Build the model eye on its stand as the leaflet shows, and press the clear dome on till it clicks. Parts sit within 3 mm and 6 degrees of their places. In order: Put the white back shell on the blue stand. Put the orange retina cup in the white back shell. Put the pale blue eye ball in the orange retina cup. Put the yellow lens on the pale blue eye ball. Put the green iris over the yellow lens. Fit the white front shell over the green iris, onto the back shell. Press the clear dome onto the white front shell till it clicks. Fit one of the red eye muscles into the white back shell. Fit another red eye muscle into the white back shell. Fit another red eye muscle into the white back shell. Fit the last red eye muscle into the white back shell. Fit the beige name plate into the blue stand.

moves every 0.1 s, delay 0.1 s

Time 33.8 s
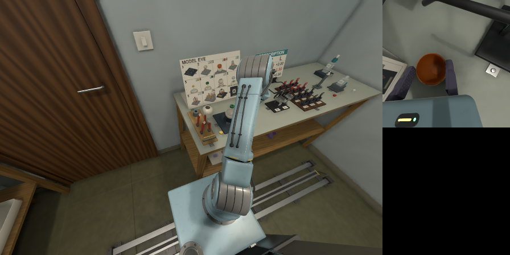C551 R615643429538565566586501449063e553555352

R500500500500500500496
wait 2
R497488497500499500500
R493475492500497500500
R486467484500493501500
R479465478499490501500
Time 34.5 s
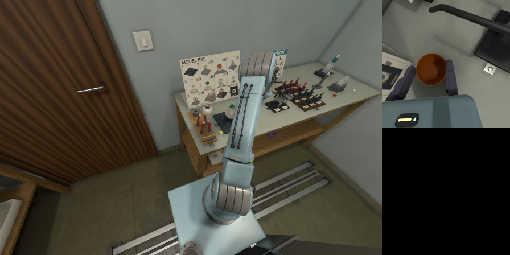C551 R614637428537564567587501451063e553551348

R475465474500488500500e508464455
R473466472500486500500e509467452
R471471470500484501500
R467477467500484501500
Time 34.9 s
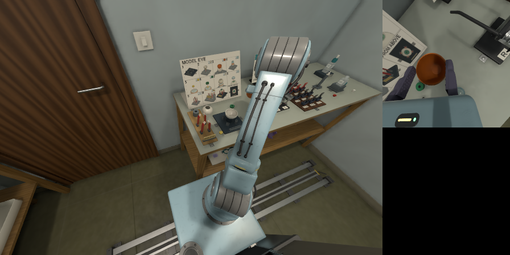C551 R603622417525565572594501467063e556535329

R464485465500483501500
R463492465500483500500
R463498463500484500500
R463503462500485501500
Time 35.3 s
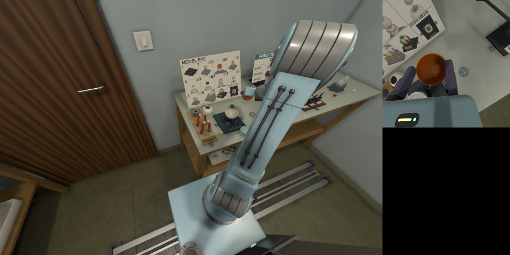C551 R588614402505564576600501492063e553526312

R464508464499487501500
R466512466499489500500
R473512473500492500500
R482511481500495501500
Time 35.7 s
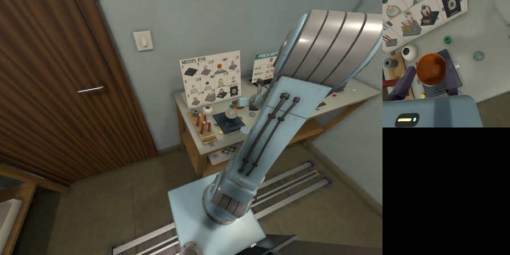C551 R571618384489564576599501513063e548521302

R490508489
R495504495
hold
hold
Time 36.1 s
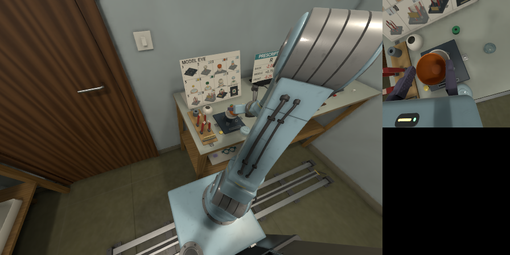C551 R567620380487564575599502516063e548521301

hold
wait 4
R499507507
R498514514500499500500
R498519513
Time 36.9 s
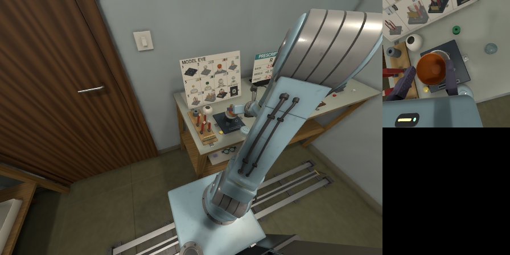C551 R567622382486564575599502516063e548522303

R499519507
R499516503
R500510501
R500504499
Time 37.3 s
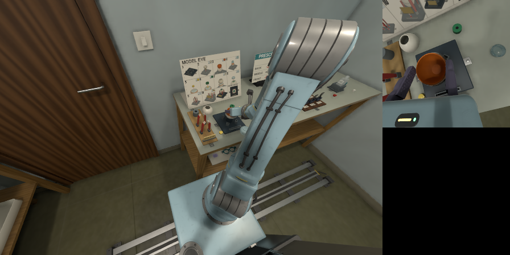C551 R566630385486564575599502517063e552526312

hold
hold
R500500500
R500500500500500500510
hold
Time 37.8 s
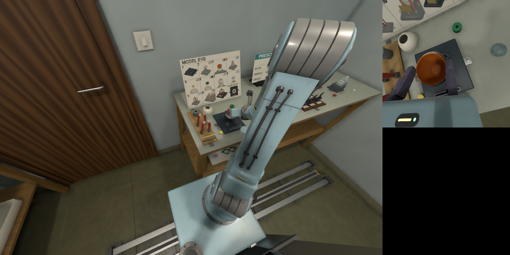C551 R566630385486564575599502517063e552526313

hold
hold
hold
hold
R503493500
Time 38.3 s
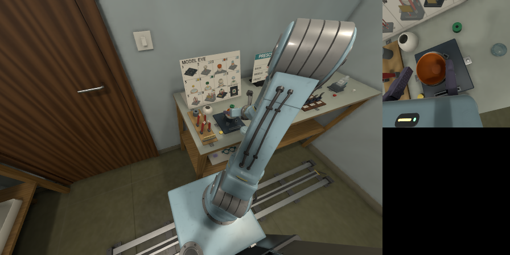C551 R566630385486564575599502517072e552526313

R507486497500498500500
R514487487499494499500
R520492477499491499500
R523497472498488500500
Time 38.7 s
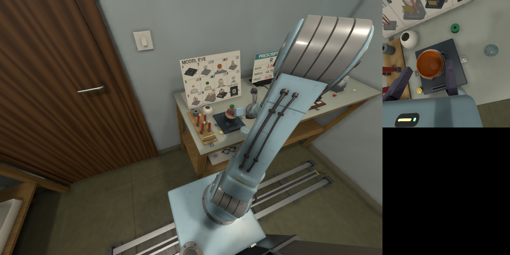C551 R572625379481565573597501524072e554524307

R522502472498486500474
R523511471498485499500e524506500
R521519472498486499500
R517518479498491500500
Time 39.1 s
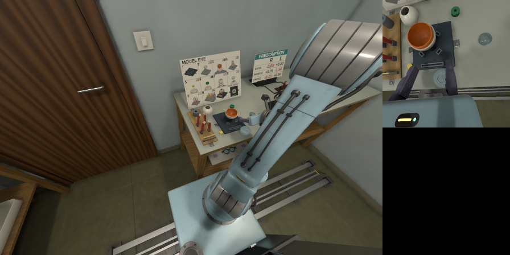C551 R581628368468567567591502542052e560525306

R510514486499495500500
R506508492
R503504497
hold
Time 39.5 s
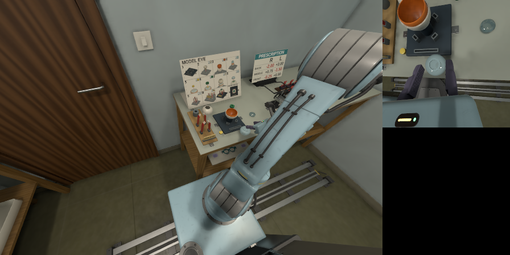C551 R585633363463568564587502548046e567529308

hold
hold
R500500500500499500500
hold
hold
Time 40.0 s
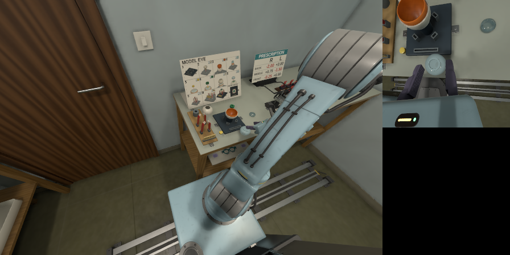C551 R585633363463568563587502549046e568529308

hold
R492508501
R485515501499500499500
R487516501
R493513500500500500500
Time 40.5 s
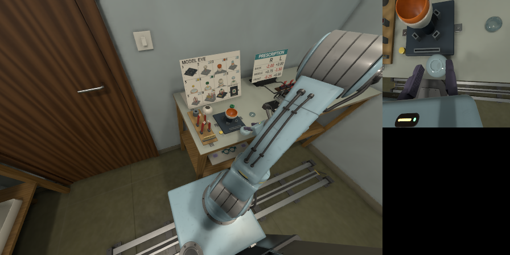C551 R582637363463568563587502549046e568530310

R497508499
R498502499
hold
hold
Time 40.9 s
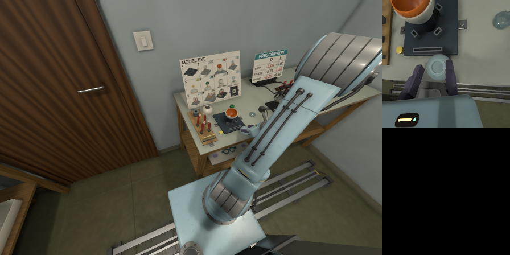C551 R580640363463568563587502549046e570531312

R499500500500500500482
hold
hold
hold
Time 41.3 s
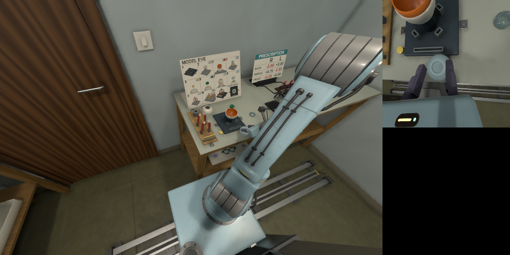C551 R579640363463568563587502549035e569531312

hold
hold
R500501500500500500494
hold
hold
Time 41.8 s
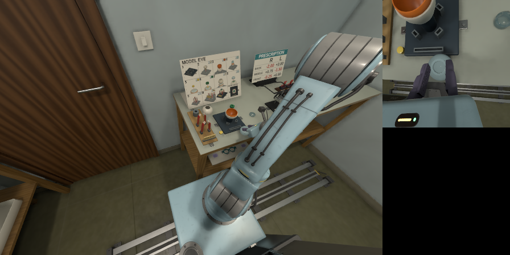C551 R579640363463568563587502549032e569531312

hold
hold
R499487502
R497473504500502500500
R493462507500504500500
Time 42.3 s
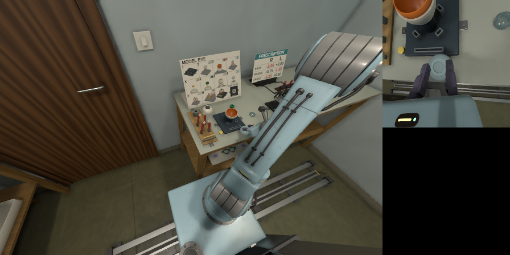C551 R579636363463568563587502549032e565528308

R490456512500506500500
R486456515500507500500
R484462517500507500500
R481479521500506500500
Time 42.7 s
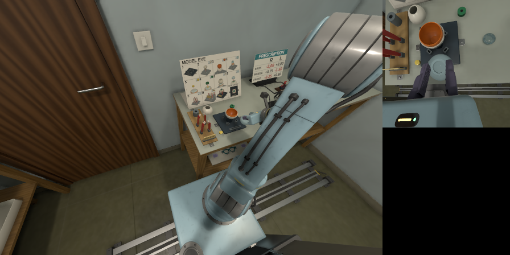C551 R575620368469569566591502541032e553522299

R479495524501505500500
R481504521501504500500
R484506517
R490505510500501500500
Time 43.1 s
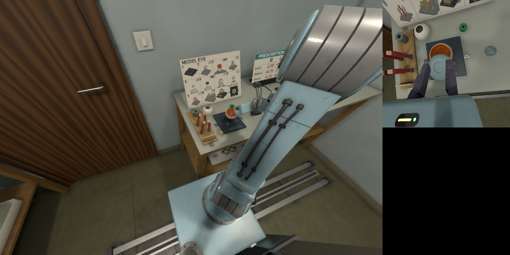C551 R565616378474568568594502534032e547521298

R495502505
hold
R500500500
hold
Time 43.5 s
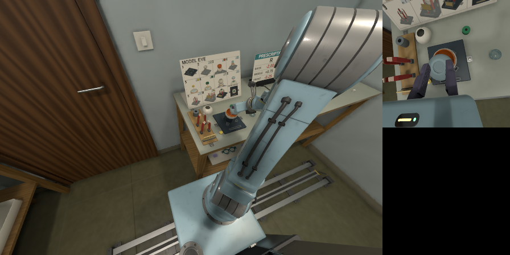C551 R563617380475568568594502533032e547521299

hold
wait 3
R498507507
R496515513
R496520512
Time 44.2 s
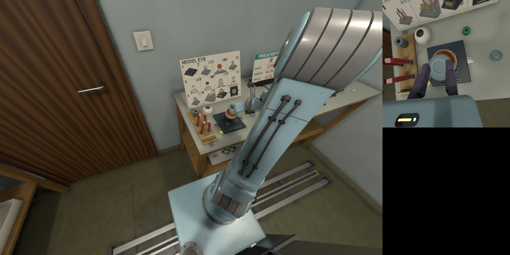C551 R563619382475568568594502533032e548521301

R498520506
R499516503
R500510501
R500504499
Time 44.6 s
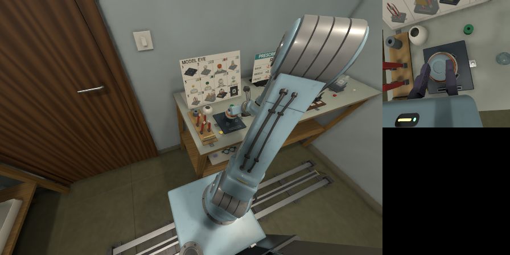C551 R562627385475568568594502533032e552525310

hold
R500500500
hold
R500500500500500500510
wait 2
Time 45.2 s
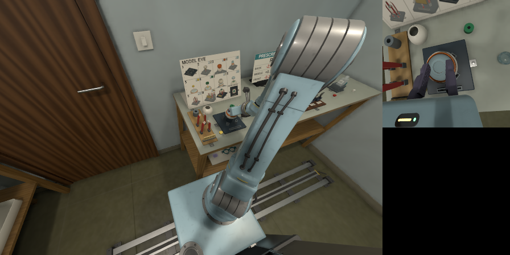C551 R562627385475568568594502533032e552525310

hold
hold
hold
R500491499499498500500
R499483496498494500500
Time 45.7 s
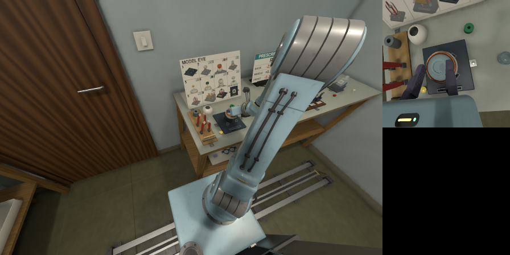C551 R562627385475568568594502533042e552525310

R491483489497487498500
R482488483495480497500
R478493481495477497500
R479497481494475496489
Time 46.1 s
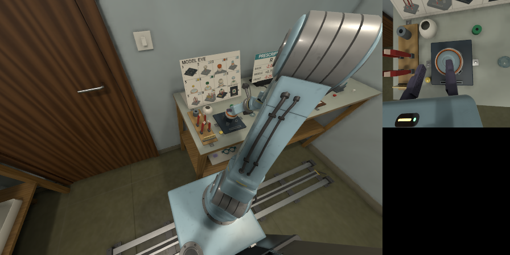C551 R558621380464572559586501550042e549522304

R481501482494475495500
R483503484495476495500
R484509486496475495500
R486516488496475495500
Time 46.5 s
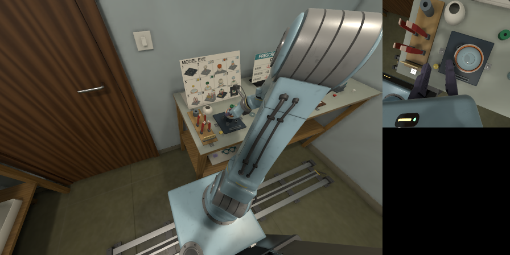C551 R550620372451579537562501578031e547522303

R490521490497475494500
R492523491497475494500
R493527493498475494500
R493529494499476494500e506511524
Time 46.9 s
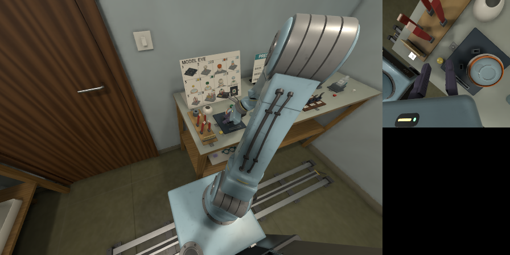C551 R544630367449585511523502597031e549526314

R495526495499482495500
R497521496500489496500
R498514498500494498500
R499506499
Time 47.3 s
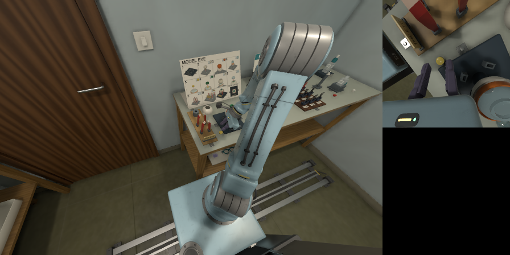C551 R542641365454589499499501600031e551530321

R500502500
hold
hold
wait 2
R498509497500500499500
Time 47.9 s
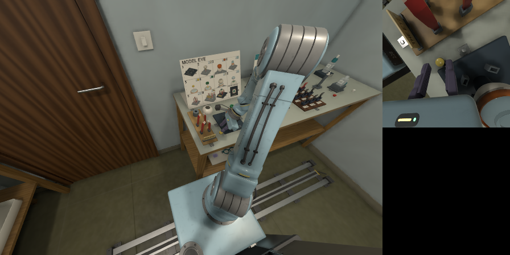C551 R542642365454589498498502600031e551530321

R497519494
R497519495
R499513497
R499506498
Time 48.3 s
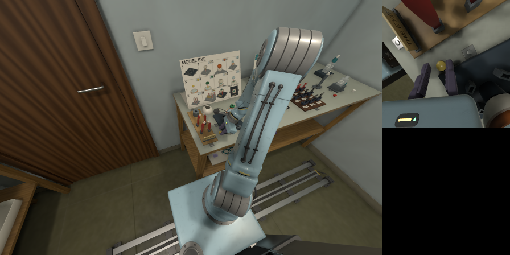C551 R541648363454589498498502600031e552532325

R500502499
R500500499
R500500499500500500487
hold
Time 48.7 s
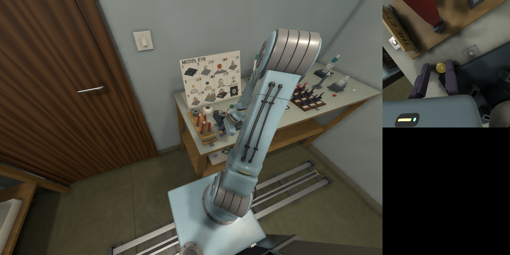C551 R541650362454589498498502600031e553533326

hold
hold
R500499500500500500496
hold
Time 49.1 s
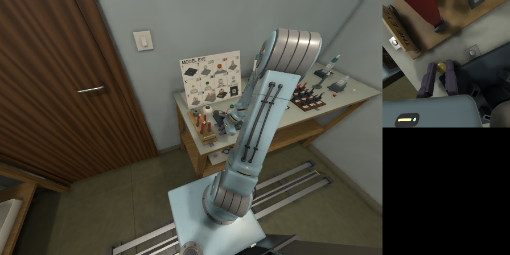C551 R541650362454589498499502600020e553533326

hold
hold
R500488501500501500500
R500473501500504500500
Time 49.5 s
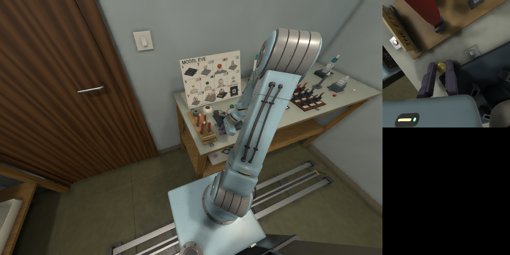C551 R541649362454589498499502600020e553532325

R501461500500509500500
R503456502500513500500
R507455505500516500500
R511460510500517500500
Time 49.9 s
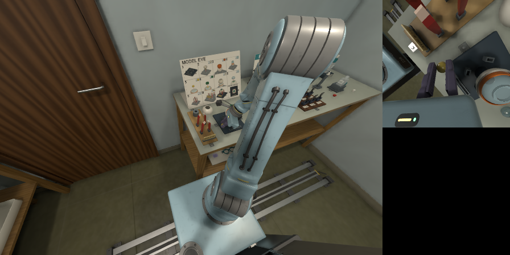C551 R542631363455589505514501599020e547525313

R520470518500517500500
R527481525500517500500
R532495530500516500500
R534503531500514500500
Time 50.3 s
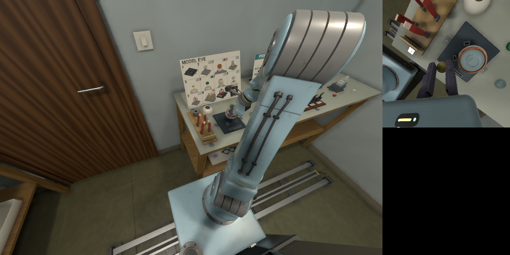C551 R552620372458589516539502592020e545522306

R529507526500511500500
R519507518501506500500
R510504510
R505502504500501500500
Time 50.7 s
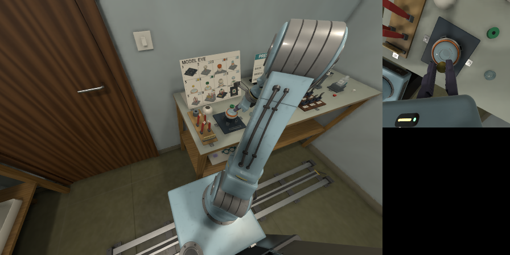C551 R562623382460589522551502586020e551526314

hold
hold
hold
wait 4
R493502505
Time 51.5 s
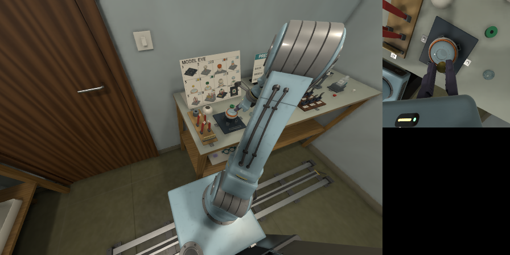C551 R563623382460589522551502586020e551527315

R486505509
R488506508
R493505504
R497505502
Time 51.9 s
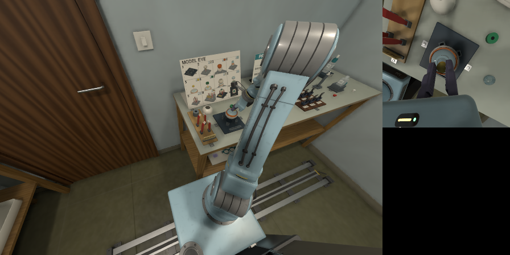C551 R559625385461589521551502586020e550528317

R499505501
R500503500
hold
hold
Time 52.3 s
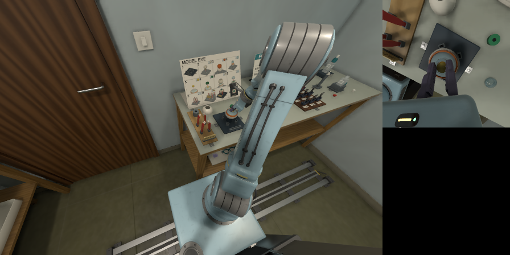C551 R558626386460589522551502586020e550528319

R500500500500500500510
hold
hold
hold
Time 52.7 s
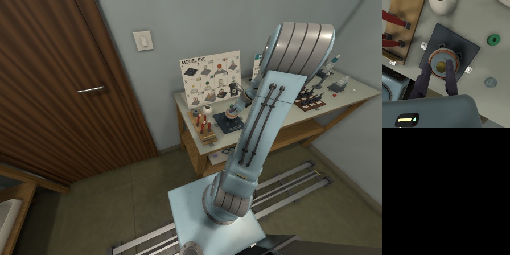C551 R558626386460589522551502586030e550528319

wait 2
R504490506501501501500
R508481514501503502500
R515482527503508504500
R521487539505512506500
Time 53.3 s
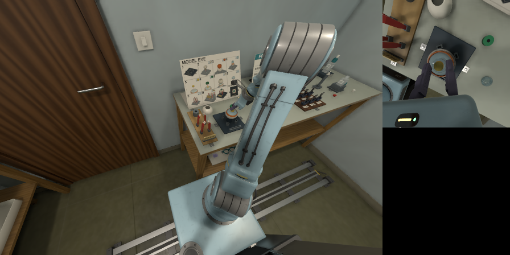C551 R560622388460588523553502585030e551528318

R522494540506514508500
R520501536507515508516
R516515530508515507500
R514527526508515507500e522516515
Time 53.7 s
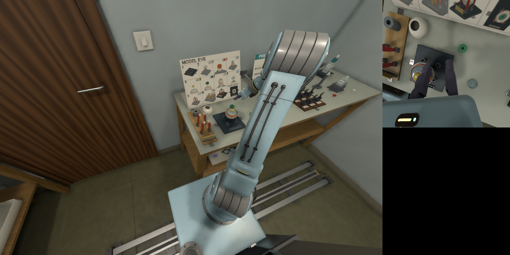C551 R569619405457581539569502572030e557533325

R513537524508516507500
R513541521508515506500
R510536517506511503500
R508528512504507502500
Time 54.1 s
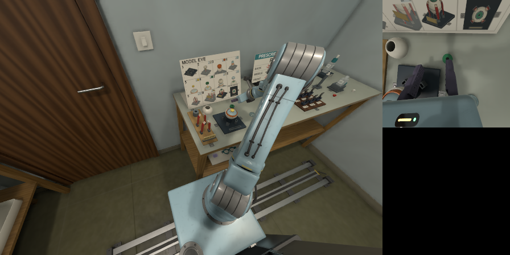C551 R575634416460571558583502555046e567542333

R504516507
R502508503501502500500
hold
hold
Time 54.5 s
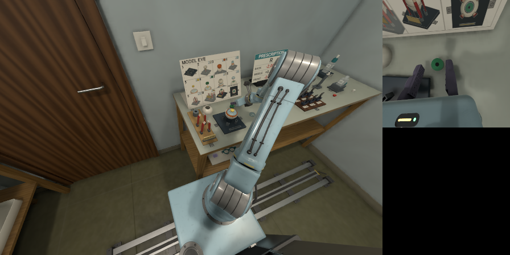C551 R577642420463568563587502549046e571547337

hold
hold
hold
R494510501
R490520502
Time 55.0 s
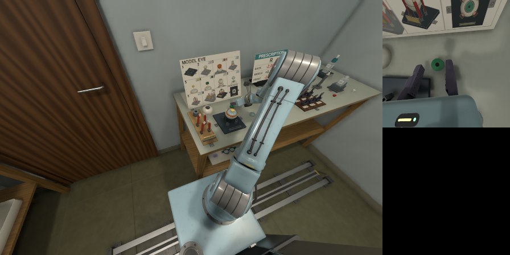C551 R576643420464568563587501549046e571548338

R492521502
R497514501
R498507500
R498502499
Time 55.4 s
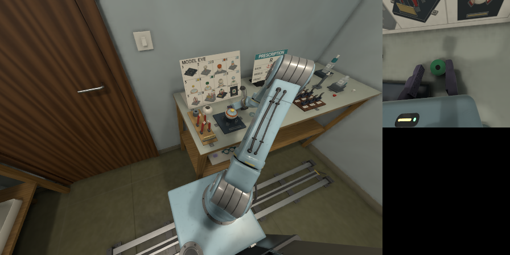C551 R574650420464568563587502549046e572551340

hold
R500500500
R500500500500500500482
R500500500
hold
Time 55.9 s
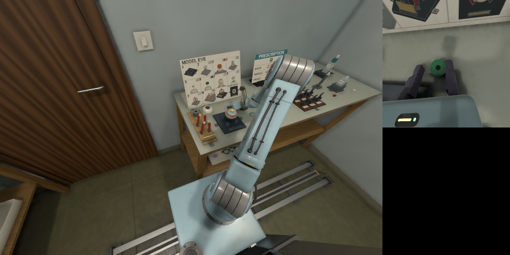C551 R573650420464568563587501549045e572551340

hold
hold
hold
R506487499500500500496
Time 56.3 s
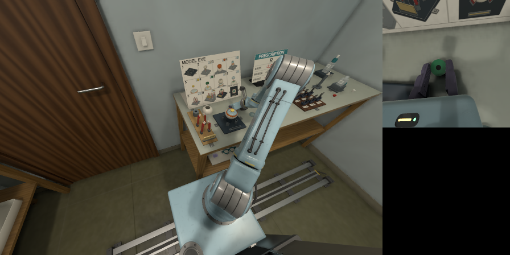C551 R573650420464568563587501549030e572551340

R514474497
R526467493
R536467492
R542467490
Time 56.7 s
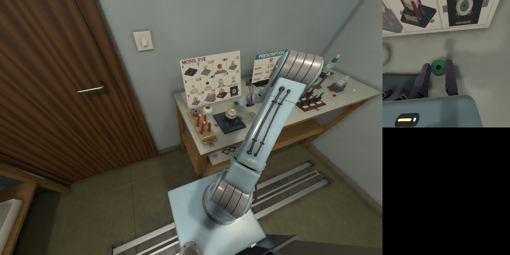C551 R584637418464568563587501549030e573546334

R542467489
R539468484
R534470476
R524477463
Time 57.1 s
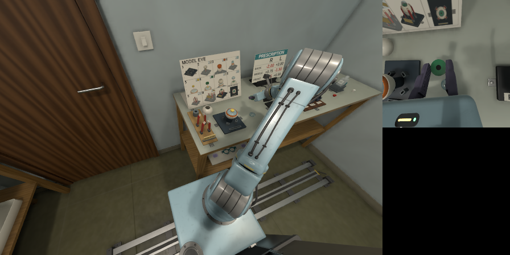C551 R599624412463569563587501549030e575543329

R510485454
R498492450
R489498449
R479501452
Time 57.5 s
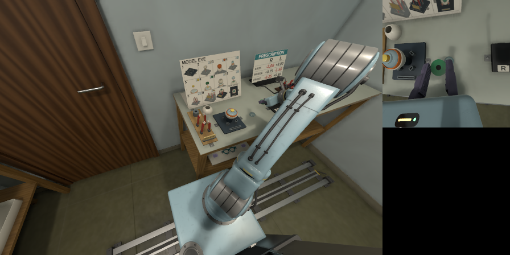C551 R602619389464568563587501549030e573533313

R469502458
R458503473
R450504490
R446505503
